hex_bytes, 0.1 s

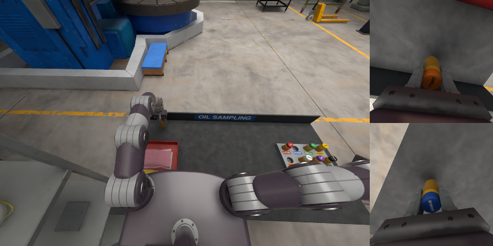R 622 802 71, 0 100 0, -70 0 72, 38. L -181 804 570, 0 100 1, -100 0 1, 38. Base. Camera 879, 0 82 57, 100 0 0

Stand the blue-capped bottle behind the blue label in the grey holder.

7E187F75E8087F57ABA478727B5779800800800A3C800800800
